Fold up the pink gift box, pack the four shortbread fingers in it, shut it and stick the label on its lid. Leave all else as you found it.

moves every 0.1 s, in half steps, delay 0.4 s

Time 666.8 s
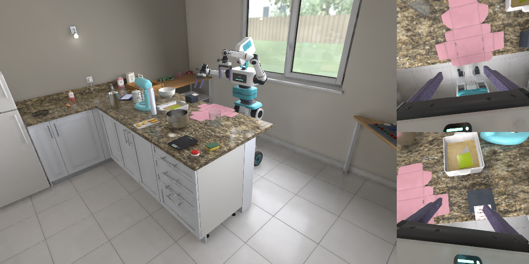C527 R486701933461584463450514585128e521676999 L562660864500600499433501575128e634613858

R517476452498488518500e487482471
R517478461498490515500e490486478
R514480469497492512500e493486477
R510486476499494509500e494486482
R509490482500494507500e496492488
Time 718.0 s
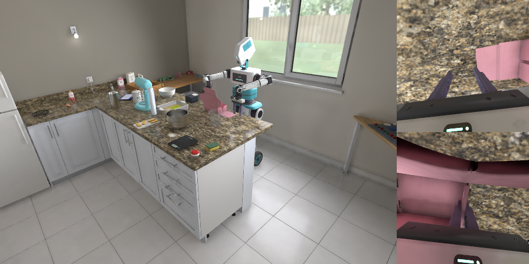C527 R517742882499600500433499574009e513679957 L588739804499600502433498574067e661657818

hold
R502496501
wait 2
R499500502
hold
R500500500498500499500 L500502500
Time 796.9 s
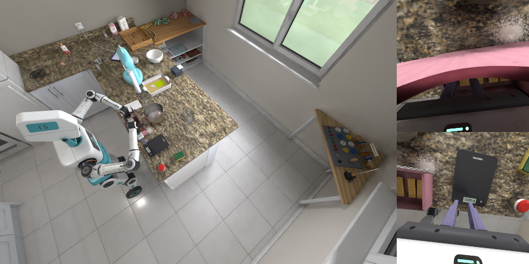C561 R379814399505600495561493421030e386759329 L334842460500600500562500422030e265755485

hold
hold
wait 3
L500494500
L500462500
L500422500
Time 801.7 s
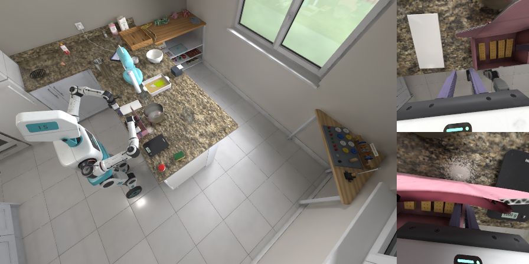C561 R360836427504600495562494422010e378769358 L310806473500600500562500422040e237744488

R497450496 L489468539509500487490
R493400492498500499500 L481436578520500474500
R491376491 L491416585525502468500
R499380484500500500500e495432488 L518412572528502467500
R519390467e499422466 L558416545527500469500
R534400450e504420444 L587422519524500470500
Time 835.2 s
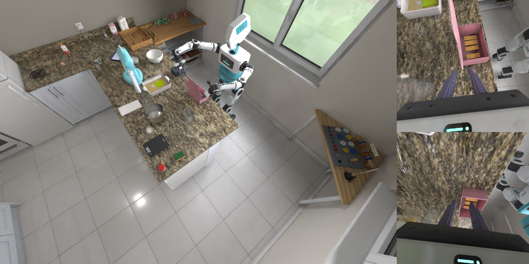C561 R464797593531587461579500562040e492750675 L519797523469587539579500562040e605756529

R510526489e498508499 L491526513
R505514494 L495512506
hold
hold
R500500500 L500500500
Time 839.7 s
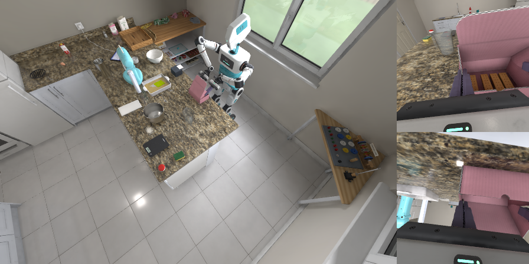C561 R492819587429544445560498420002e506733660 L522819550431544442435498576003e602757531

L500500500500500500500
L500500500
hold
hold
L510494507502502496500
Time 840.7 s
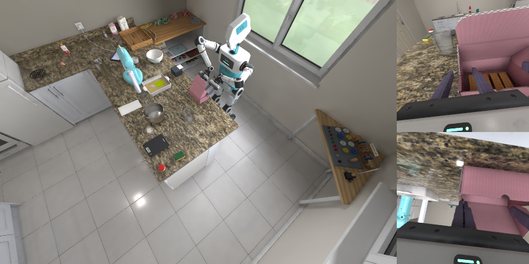C561 R492819587429543445560498420002e506733660 L523818552432547444436499577058e604755530

L522428466512540441500
L498428477511554447500
L484432483508564453500
L474436485506568456500
L471438487506568458500
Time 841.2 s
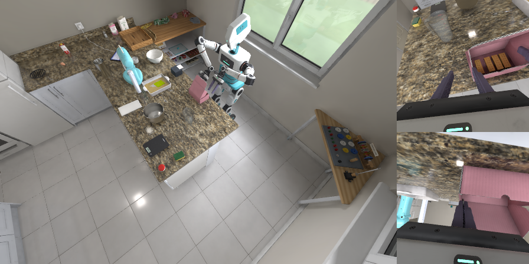C561 R492819587428543445560498420002e506733659 L538803548455581462454515587058e627741527

L462444496504568462500
L450452506504568466500
L435472523504566475500
L419490540504564484500e390498581
L414510551502558487500e392506593
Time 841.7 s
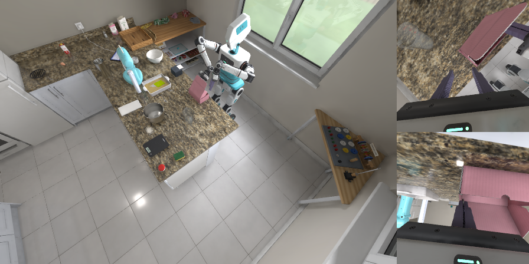C561 R492819587428543445560498420002e506733659 L533784544481598489518514597058e613737533

L414532560502546492500e399522597
L434542554500532496500e434528572
L477536533
L509526518
L524528514
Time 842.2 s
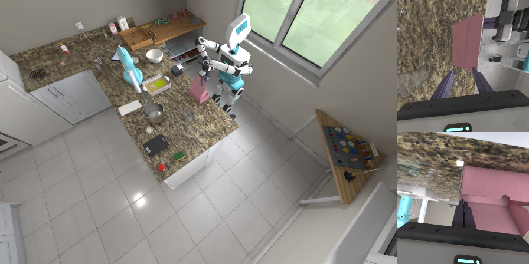C561 R492819587429543445560499420002e506733659 L511782556500600501574500568058e583738556

L523538516
L518552513
L512560508
L504558502e508520479
L496550496e504516488
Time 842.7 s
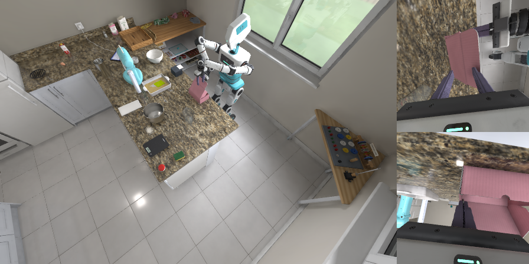C561 R492819587428543445561498420002e506733659 L511789563500600500578500563058e584741552

L491544491500500500500
L491534491
L493520492
hold
hold
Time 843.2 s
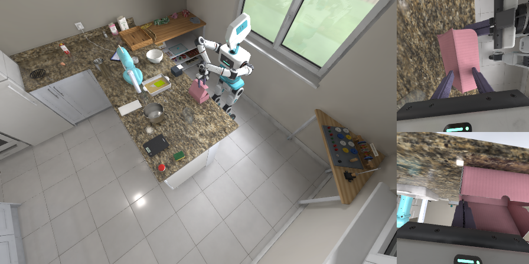C561 R492819588428543445561498420002e506733659 L513802565500600500578500563058e585746548

R498500499501500498522
hold
hold
R500502500
hold
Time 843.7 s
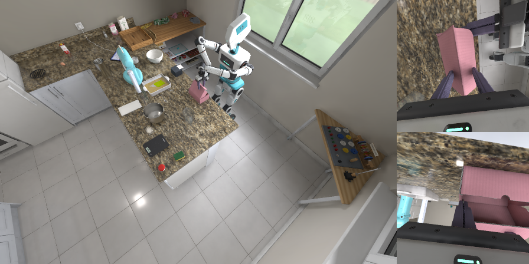C561 R492819587429543445561498420002e506733659 L512805564500600500578499563058e585748548

L497504496
R502500501
R512492511e493504510
R527482522e489508517
R535478529e495498515
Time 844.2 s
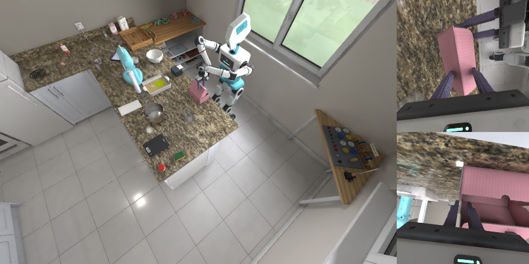C561 R492819587429544445560498420024e506733660 L512805564500600500578499563058e585748548

R534478531500502500500 L497504496
R504488549502514501500 L499512497
R469498570505526498500 L500520500498500504500
R442500580510536489500e486490554 L502526501493500510500
R426496584513540479500e471498593 L505530503486500515500
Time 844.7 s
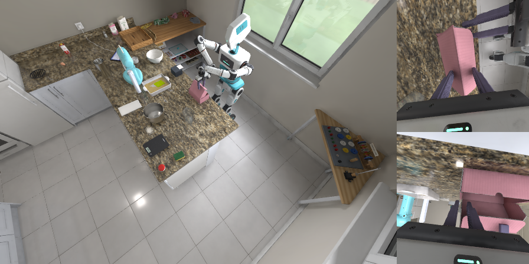C561 R499815593429544445560498420024e504732663 L512805564500600500578499563058e584748548

R420488583514536467500e469502637 L505530503485498517500
R419482580514530455500e472518665 L504528500487498518500
R438482578498516456500e487540682 L503526499487500516500
R459488578477506466500e505566691 L503524499488500514500
R467492578467502472500e528588689 L503522499489500512500
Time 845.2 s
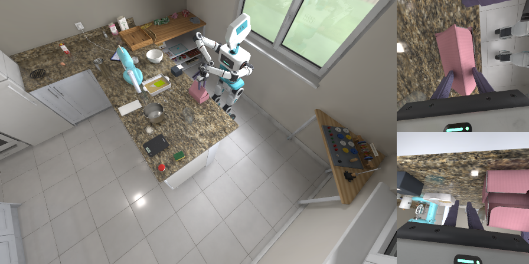C561 R483813615424559473533500406024e499731683 L513810565491599492577512562059e589748543

R470494577466502474500 L503520499489500512500
R470494577466502474500 L501520498489500512500
R469494579464502473500 L503520499489498512500
R467494584463502470500 L504520500488498514500e508492497
R464496589462502469500 L505518503488500514500
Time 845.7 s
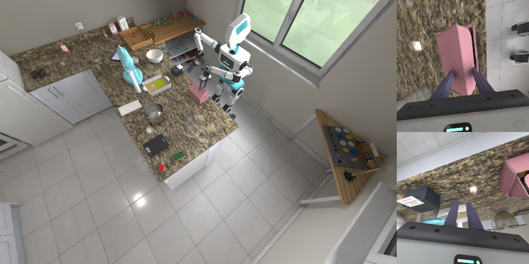C561 R471810636445576465523473406024e502751734 L514815566476595481574530560059e594747539

R463500596458502468500 L507512504497500501500
R459502603457502465500 L505510503509500487500
R458506604455500464500 L505512503516500481500
R457506604455500464500e527540500 L505512503516500481500
R457508604455502464500e504526493 L504510502514500480500
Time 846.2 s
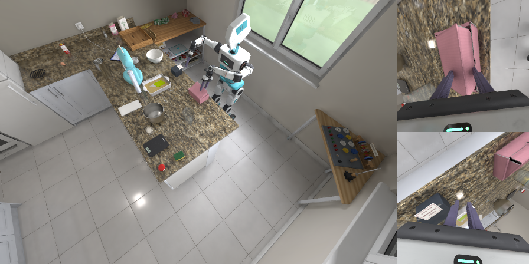C561 R462808659466571438508437423024e527787757 L516819567466590473570543557059e596746538

R458510600455502464500e486510488 L504512502514500480500
R462512593460500469500 L502510501513500482500
R465512583463500470500e460464491 L502510501513500484500
R473508562475502478500e462456496 L502510501513500484500
R484502532489502490500 L500510500513500482500
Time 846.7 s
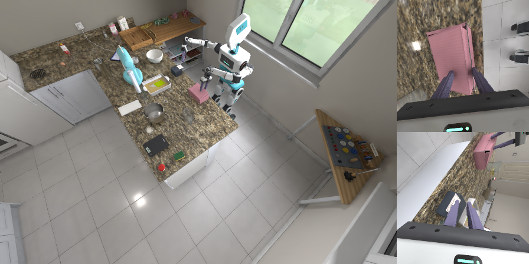C561 R450810690488543410478411461024e532797757 L517821568484598487576521561058e593749539

L500510500513500482500
L500512500513500484500
L500512500510500489500
L498514499
L498498499
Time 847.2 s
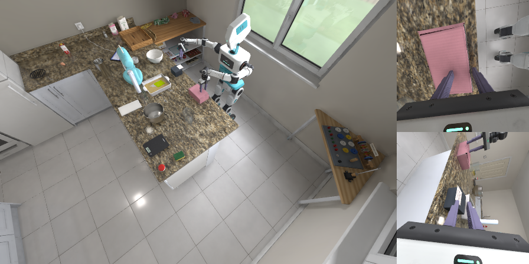C561 R445811701492529405467409475024e525790756 L518822568498600498578503562058e589753541

L498466499
L498440499e503468508
L500430500e501462512
L502446501
L500474500
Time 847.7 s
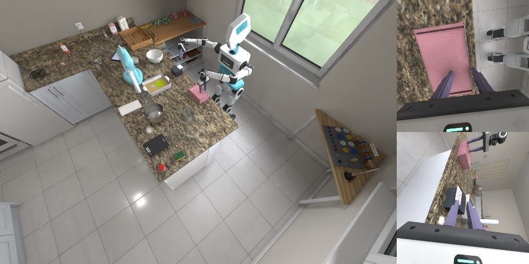C561 R445811701492530405466409475024e525790756 L518821568502600502578497563058e587754543

L500496500501500498500
hold
hold
R501516485500500500506
R499532470
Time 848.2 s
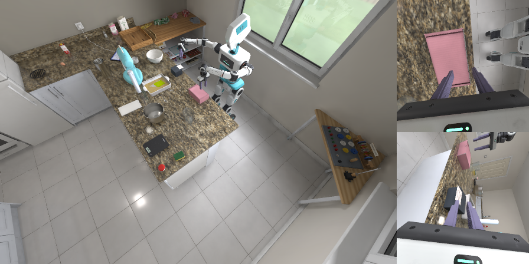C561 R445811701492530405466409475024e525790756 L518810568502600502578497563058e588749544

R497538465
R497538465e499518493
R497538465e499552479
R495526457e497576465
R495510448e496574460
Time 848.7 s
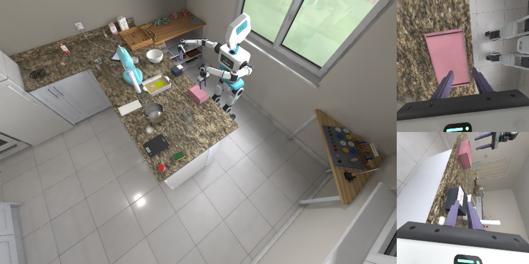C561 R445817696492530405466409475030e525792755 L518810568503600502578496563058e587749545

R497502462e498544472
Re499516488
hold
hold
hold
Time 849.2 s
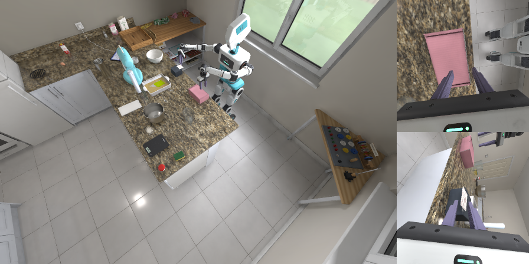C561 R444822684492530405466409475030e525807748 L518810568503600502578496563058e587749544

hold
hold
hold
hold
R500500500500500500470
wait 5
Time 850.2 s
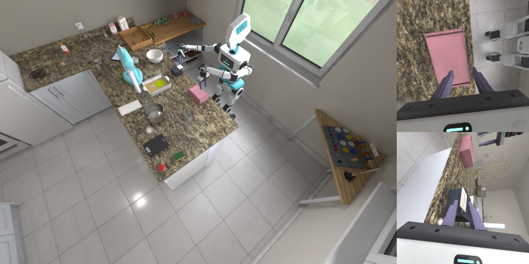C561 R444822685492530405466409475025e525807747 L518810568503600502578496563058e587749544

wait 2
R500498500513502509500e509484518
R500496500524502519500e513466531
R500496500524500519500e513458531
R500494500520500514500
R500490500512500508500e505474516
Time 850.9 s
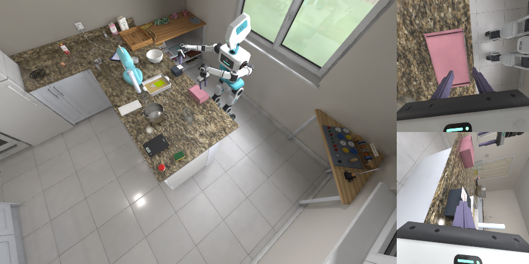C561 R444822685492531405467409474000e525805749 L518810568503600502578496563058e587749544

R500486500e502480510
Re500488504
R499486502
hold
hold
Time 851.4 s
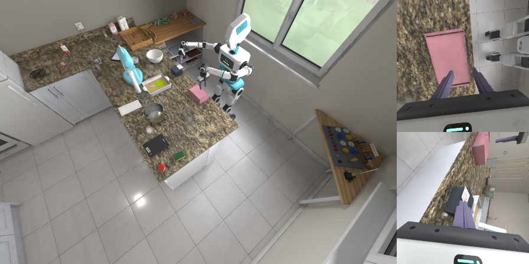C561 R444821684486546412479412457000e528797755 L518810568503600502578496563058e587749544

R501488498508500511500
R504488497521500520500e512478515
R504488497527500522500
R504488497525498522500 L501500498
R504490497524498523500
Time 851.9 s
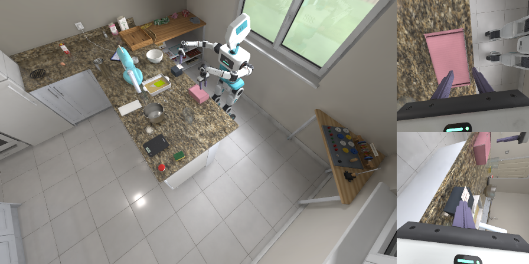C561 R444821684486548413479413456000e528796755 L517810568503600502578496563058e587749544

R504490497522498522500
R501490498513500513500
hold
R500492500
hold
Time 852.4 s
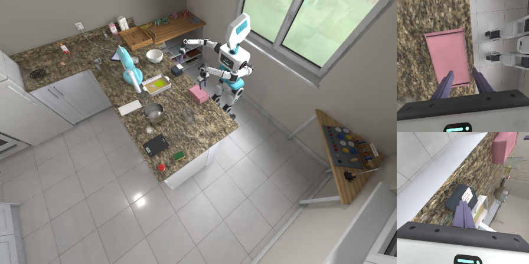C561 R445820683474565429496426433000e531791759 L517810568503600502578496563058e587749544

R502506501496498498500
R501500503487498491500
R500494504476500481500e492508494
R498490504471500477500
R499488502472500479500
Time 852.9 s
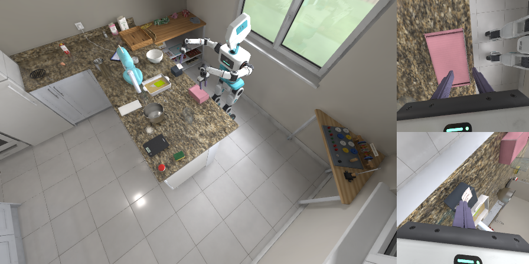C561 R445818683472566431499428431000e531791759 L518810568503600502578496563058e587749544

R499492502484500487500
hold
R500500500
R500500500500500500500
hold
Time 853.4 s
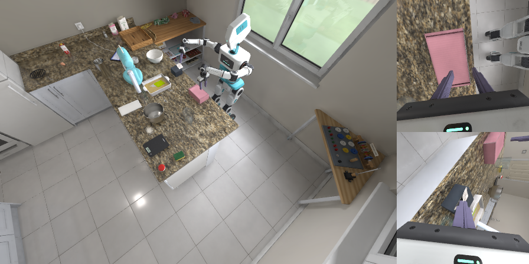C561 R445816684482554418487416448000e529792757 L518810568503600502578496563058e587749544

R504494497496500498500 L500500500500500500460
R517464484482500487500 L498500490500500500460
R531436464470500476500e502512496 L497500479499500502460
R547446430474500480500e507516499 L497500474499500502460
R559474396487498491500e513516502 L497502476
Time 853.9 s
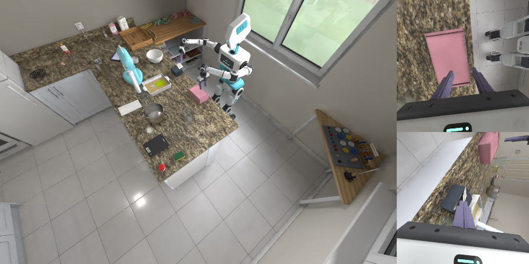C561 R445816684482553417486415449000e529792757 L518810568503600502578496563058e587749544

R564488382493498496500e510494507 L497502476
R565490380495498497500e501466512 L497500474
R565494380497498496500e485444508 L497500476497500501500
R565496380497500496500e471436499 L497500476
R565500380495500497500e461436489 L497500476499500502500
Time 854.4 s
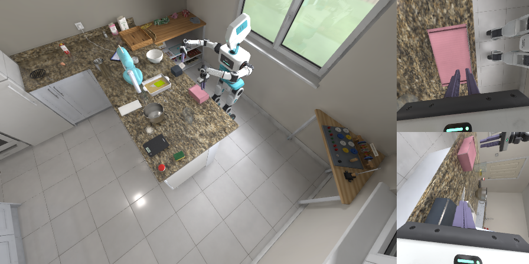C561 R456805666489540409474410464000e531793758 L517810563502600502578497563018e588749543

R566504379495498497500 L497500474
R563506380495498497500 L497500474
R560508387495500497500 L496500478
R546506418496500498500 L496500485499500502500
R529504452 L499500493
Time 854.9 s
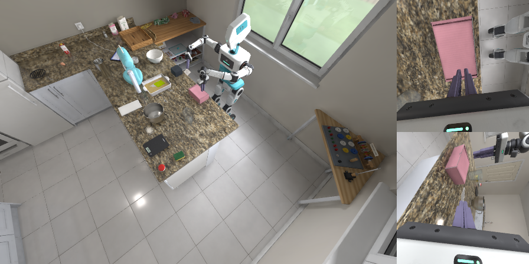C561 R474804634491537407471410467000e522777756 L516810556501600501578498563010e589750542

R518504469 L500500496
R515504470498500499500 L498500495
R514504469 L499500493
R515504470e480488474 L499500493e501500498
R517502471e480498477 L499500493e499498502
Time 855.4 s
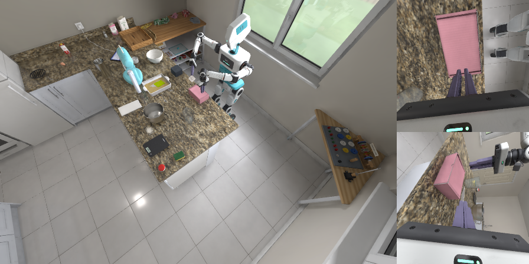C561 R486806612492534406470410470000e509769746 L516810552501600501578499563010e589750542

R518502469498500499500 L498500495
R521504463 L499500493
R523508460498500499500 L500502491
R522506457498500499500 L500500491
R522504457496500498500 L500500491
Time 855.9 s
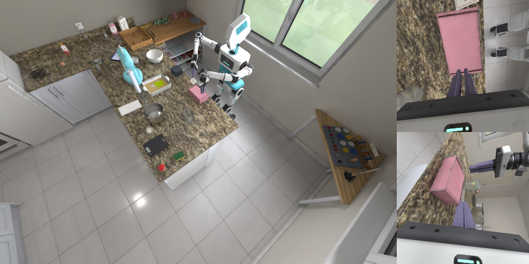C561 R490806603493533406470409470000e503767739 L515810550500600501578499563010e589750542

R522504457 L498500490
R533510438498500499500 L497500487497500501500
R548514410497500496500e470574409 L497500483
R543512419497500496500e482576417 L498500481
R520506461
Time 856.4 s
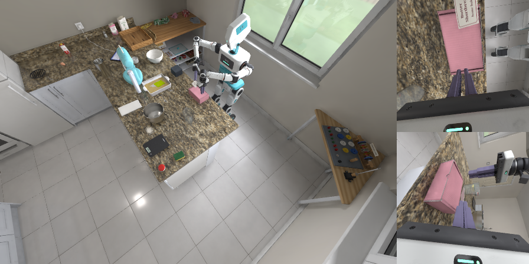C561 R496808592494532405469409472000e497776729 L515810547501600501578499563010e589751542

R504502493
hold
hold
hold
R498526499e508528502 L472508533
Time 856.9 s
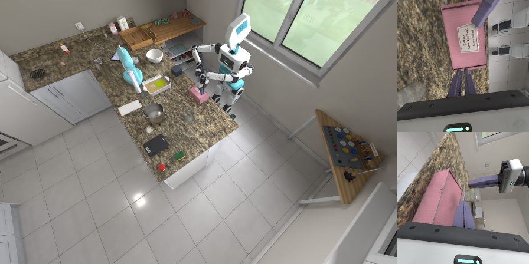C561 R505811576494531405467410473000e493789714 L515810544500600500578500563010e589751542

R494550499e516550504 L446518567
R493548501498500499500e516546504 L438530583500500500500
R497530501e512530504 L449536575
R503514499 L465538552
L479538532
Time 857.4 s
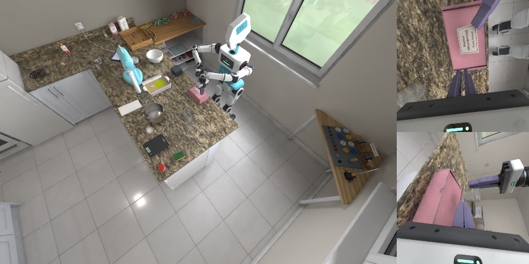C561 R505815576494531405467410473000e495794714 L511811549500600500578500562010e584752547

L491536513
L496532503
L498520499
L500516500
L499516497
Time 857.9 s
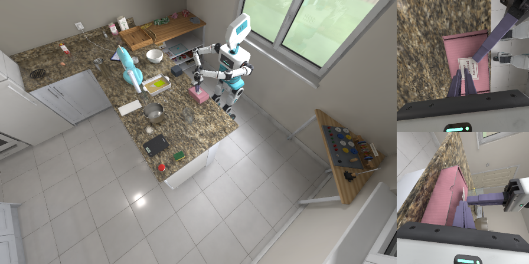C561 R504820576494530405467409474000e496798714 L500821564500600500578500563010e575758557

hold
hold
R500496500498500499510
R500496500498500499507
hold
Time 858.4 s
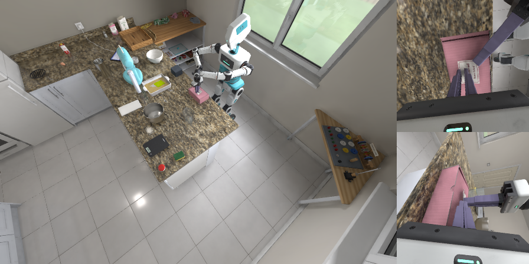C561 R504821576494531405467410473000e496798714 L500823564500600500578500563011e575758556

hold
L499514497
R499504502
R499504502500500500500
hold
